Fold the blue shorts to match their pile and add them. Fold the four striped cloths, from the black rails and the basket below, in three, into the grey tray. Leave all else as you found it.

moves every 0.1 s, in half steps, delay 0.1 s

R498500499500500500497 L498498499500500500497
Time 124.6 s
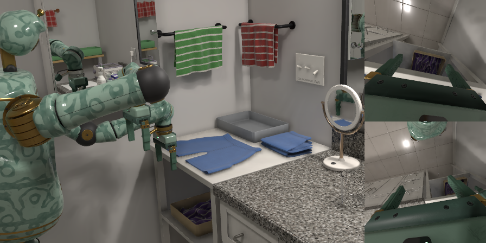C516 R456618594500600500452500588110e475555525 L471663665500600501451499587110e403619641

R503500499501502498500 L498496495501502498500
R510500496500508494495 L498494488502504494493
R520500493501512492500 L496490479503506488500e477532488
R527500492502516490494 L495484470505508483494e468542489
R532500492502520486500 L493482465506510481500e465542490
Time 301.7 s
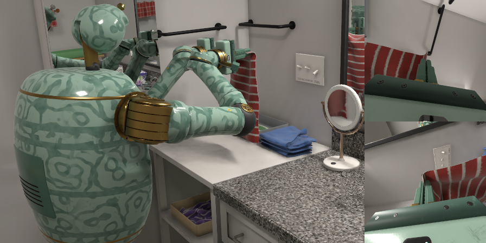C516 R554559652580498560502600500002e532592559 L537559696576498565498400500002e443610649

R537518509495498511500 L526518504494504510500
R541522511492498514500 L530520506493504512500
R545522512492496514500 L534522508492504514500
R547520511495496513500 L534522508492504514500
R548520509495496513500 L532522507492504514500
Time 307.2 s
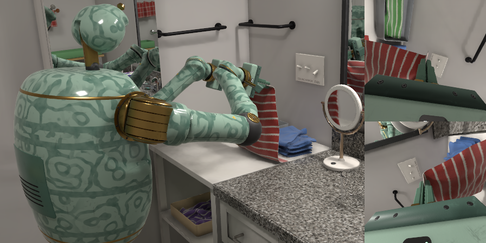C516 R568591653571535561469593482002e535598552 L544591695574536557532407518002e445611646

R466536482497502507500 L464536483496500509500
R466536482497500507500 L465536481497500507500
R467538480494500508500 L465536481495500507500
R467536480494500508500 L465536481494500508500
R465534479495500507500 L465536481496500509500
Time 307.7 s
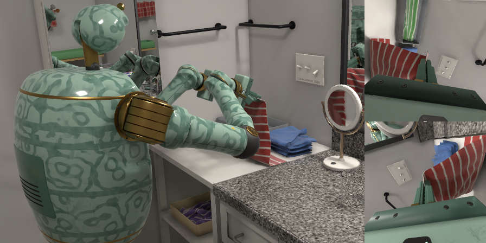C516 R559602648568543559462590478002e533606550 L535602690571543555538410521002e439621644

R465536479495500507500 L464536483496500509500
R465538479497500507500 L464536483494500508500
R465536481496500509500e491524490 L465536481495498507500
R466536482494502508500e490522492 L465536481497498507500
R467538480495502507500 L465536481496500509500
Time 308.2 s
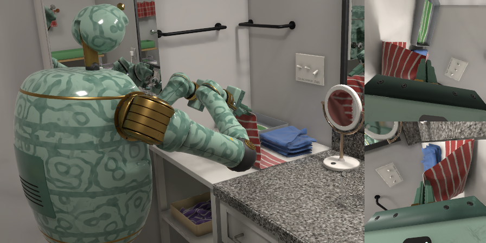C516 R549612642565550557456586475002e530614547 L525612685568550554545414525002e432629641

R465538479495500507500 L465536481494500508500
R467536480495500507500 L466536482495500507500
R468538482494500508500 L466538484497500507500
R468540482496500509500 L466540484496500509500
R468540482496500509500 L466542484494500510500
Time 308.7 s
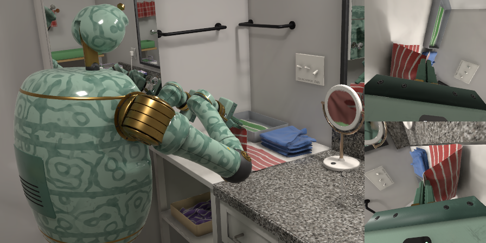C516 R540623637561557555450582472002e526621544 L516622679564557552550418527002e425636637

R469540481494502508500 L468540482494500508500
R469542481494502508500 L468540482496500509500
R468542482494500508500 L468542482496500509500
R470544483494500508500 L468544482494500508500
R471544481494500508500e489518485 L468544484494498508500e475518477
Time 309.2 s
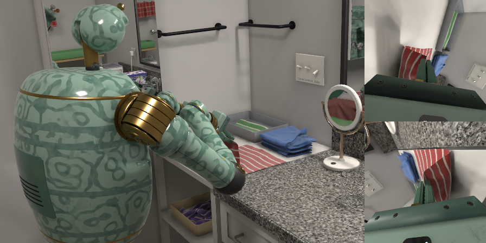C516 R532634632557564552443576468002e521628541 L507634675559564549557424531002e418641632

R469542481494500508500 L468542484494498508500
R469540481494500508500 L468540482496500509500
R468540482494500508500 L466538484496500509500
R466538482497500507500 L466538484496500509500
R467536480497500507500 L466536482494500508500
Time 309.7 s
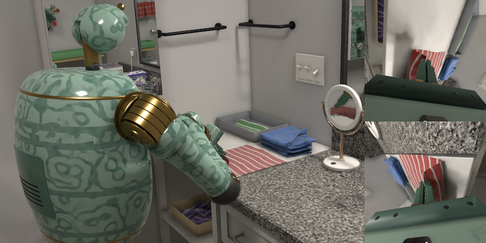C516 R523646627552570549438570465002e516634537 L499646670554571546563430535002e410646627

R467536480494500508500 L465534481494500508500
R465534479494500508500 L463532480496500509500
R462530478494500508500 L461530479496500509500
R464524478494500508500 L463526480494500508500
R465522479494500508500e482512490 L464520483496500509500
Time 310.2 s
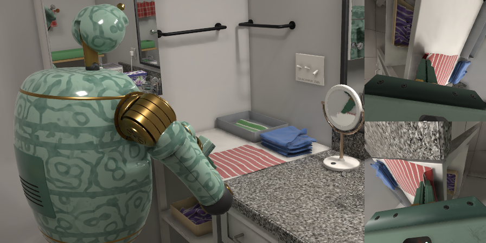C516 R514656622546576546433564462002e511639533 L489655664548577543568437537002e402648623

R471516481495502507500e486510492 L469516485497500507500
R479512487 L477510488498498506500
R490506494499500502500 L487506495
R497500497
hold
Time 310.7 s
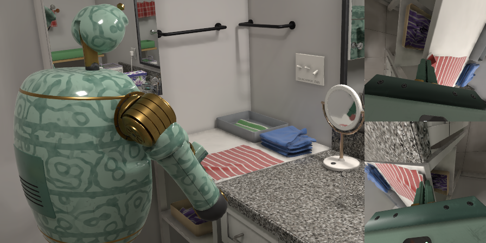C516 R507660618542579544430559461002e507641531 L482659661544580541571441539002e397650619

hold
R502502494 L497500501
R501502492500500500510 L496502500500500500510
R502500494500500500507 L499500502500500500507
R504496500 L504496502
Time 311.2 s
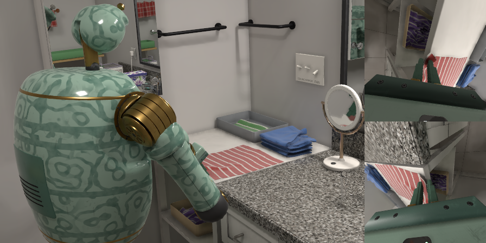C516 R507660617542579544430559460012e508641530 L481660661543580541571442539012e396650619

R506496502500500500505 L506494502500500500505
R504496502498500499509 L504494502500500500509
R495492496 L495490496
R487486490500500500505 L487486490500500500506
R482478486499500502500 L483480484499500502500
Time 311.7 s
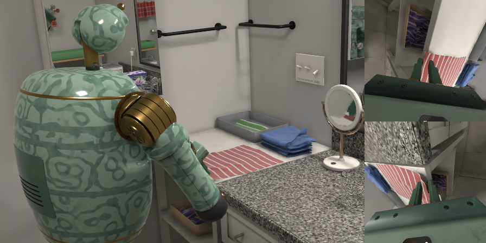C516 R507659617542580543430559460022e507641530 L481658661544580541571442539023e397650619

R482472486498500504505 L483474484499500502504
R488470493498500504500 L492470488498500504500
R496468498500500506505 L500468494495500507505
R504466506498498510500 L510466498494500508500
R511468509498498510500 L517468501496500509500
